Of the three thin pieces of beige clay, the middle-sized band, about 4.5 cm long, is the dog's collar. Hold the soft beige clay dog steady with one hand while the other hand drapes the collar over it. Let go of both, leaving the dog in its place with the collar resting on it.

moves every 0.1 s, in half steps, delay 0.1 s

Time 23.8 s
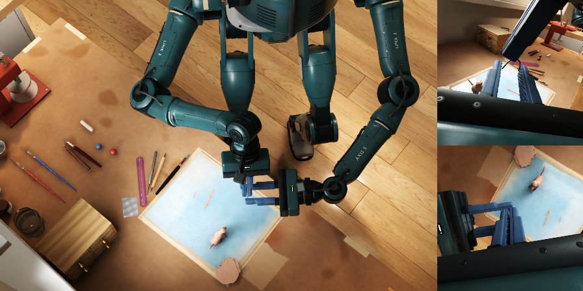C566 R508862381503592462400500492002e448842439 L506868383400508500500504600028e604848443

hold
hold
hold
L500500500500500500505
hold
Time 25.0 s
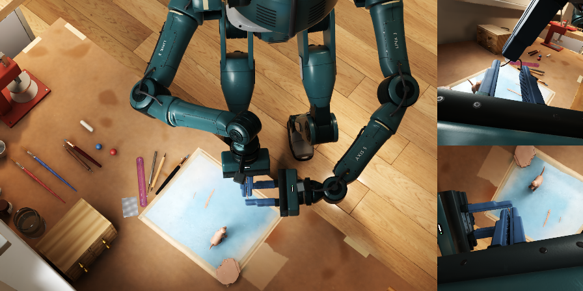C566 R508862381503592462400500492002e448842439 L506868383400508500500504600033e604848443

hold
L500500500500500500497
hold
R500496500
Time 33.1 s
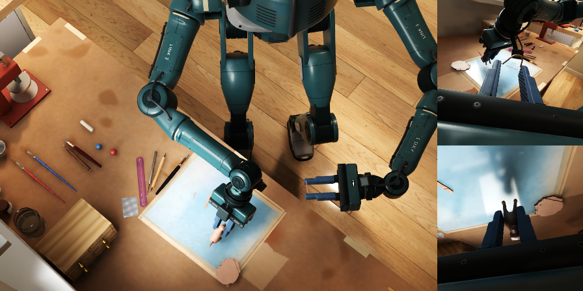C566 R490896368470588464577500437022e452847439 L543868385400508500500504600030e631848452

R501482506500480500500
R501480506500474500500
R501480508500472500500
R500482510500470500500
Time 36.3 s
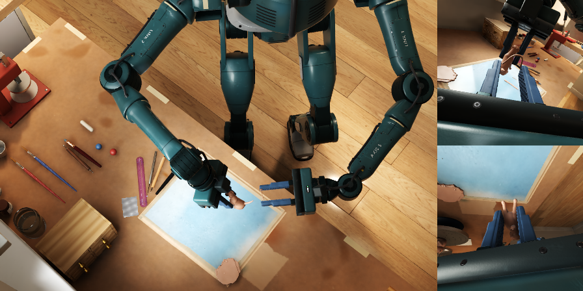C566 R498877382546588490521500598022e430837449 L515870382401509494493487599030e614849445

R508500503500478500500 L472502497
R504500501500486500500 L478500498504498499500
R504500501500490500500 L484500497
L490500498
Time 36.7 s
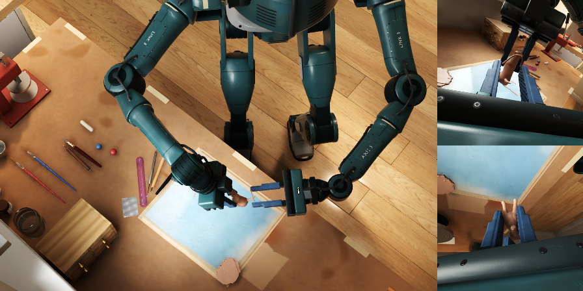C566 R499877383547588497507500600022e433837447 L509870381401509493492483598030e609849444

L494500499
L496500499
hold
hold
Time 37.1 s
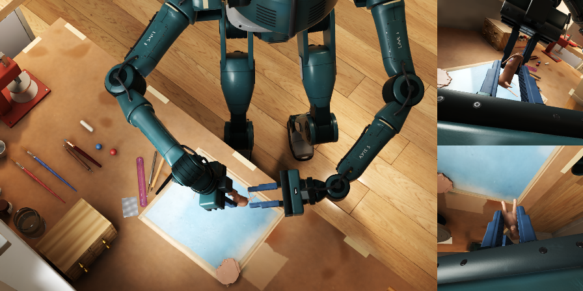C566 R500877383547588497505500600022e433837446 L508870381401509493492483598030e608849443

hold
L494506501
L488514502502500500500
L481522503
L481528503
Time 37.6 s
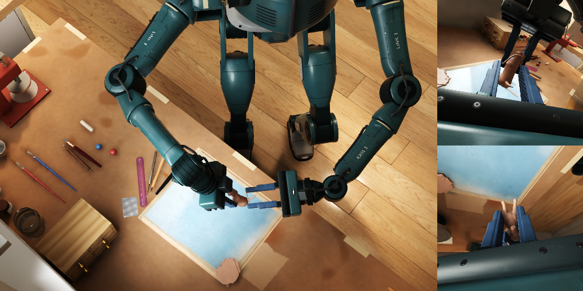C566 R500877383547588497505500600022e433837446 L506872381401509493492482598030e606850443

L488526502
L495524503
L502518502
L502514502
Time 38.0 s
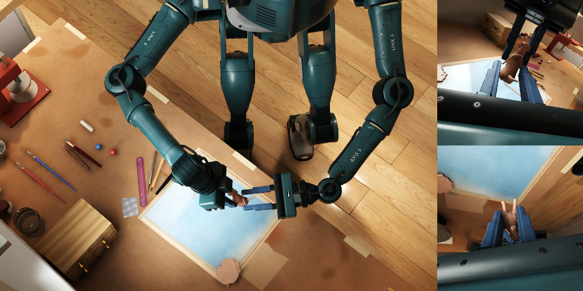C566 R500877383547588497505500600022e433837446 L504877382401509493492482598030e602853444

hold
hold
hold
L500506502
L499514504
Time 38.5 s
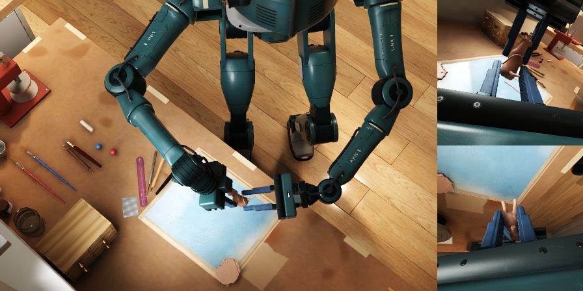C566 R500877383547588497505500600022e433837446 L504879382401509493492482598030e602853444

L499518504
L499514504
L500508502
hold
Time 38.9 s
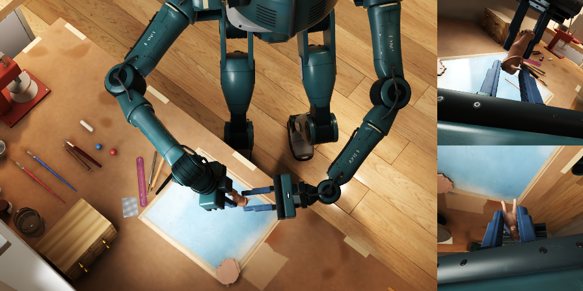C566 R500877383547588497505500600022e433837446 L504882383401509493492482598030e601855445

hold
hold
L498500500498502500500
L494498499496504501500
L492496499494506501500
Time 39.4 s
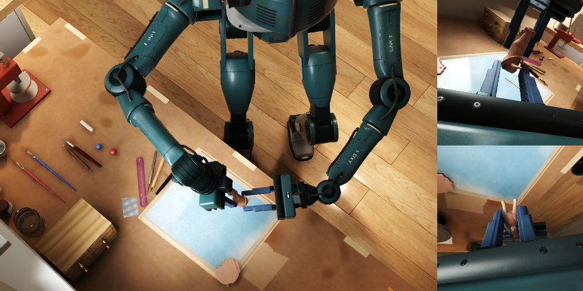C566 R500877383547588497505500600022e433837446 L504882383401509494493483598030e599855445

L494496499496506499500
L496498499498504500500
hold
hold
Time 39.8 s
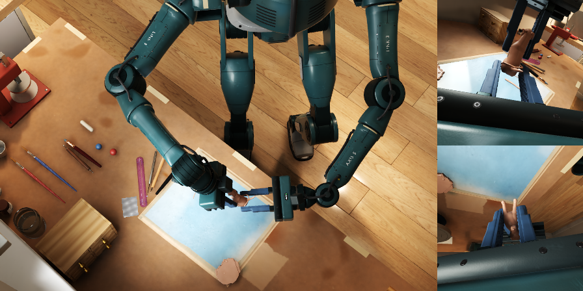C566 R500877383547588497505500600022e433837446 L503882383400509497496486599030e597854445

hold
L500502500
L500506498
L500508498
L500508500
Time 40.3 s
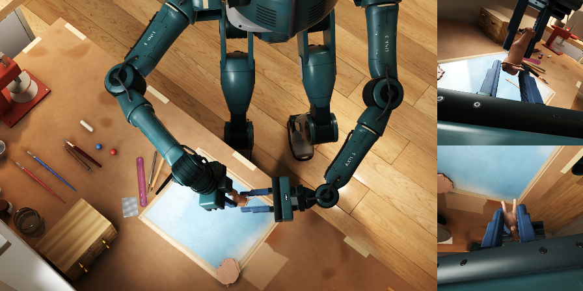C566 R500877383547588497505500600022e433837446 L503882382400508497496486599030e596854445

L500506500
hold
hold
hold
L500498500499502496500
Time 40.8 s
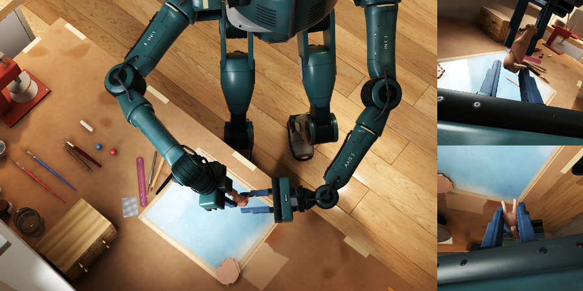C566 R500877383547588497505500600022e433837446 L503883382400508497496486599030e595855445

L500496498500502490503
L501494496500504486500
L503496496501504484505
L501494496499506484500
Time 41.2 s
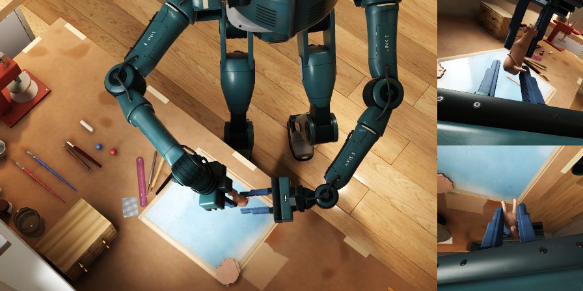C566 R500877383547588497505500600022e433837446 L503883382401514499497486599033e596852443

L503496496499506484504
L500494498498504486500
L502496498500502490500
L502498498499502494500e501484494
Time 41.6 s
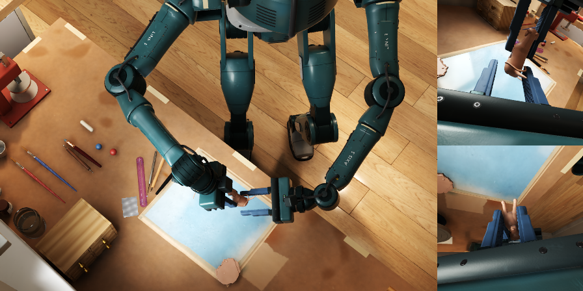C566 R500877383547588497505500600022e433837446 L503881381403526502499487599040e595847441

Le500490498
L500500500500500500500
hold
hold
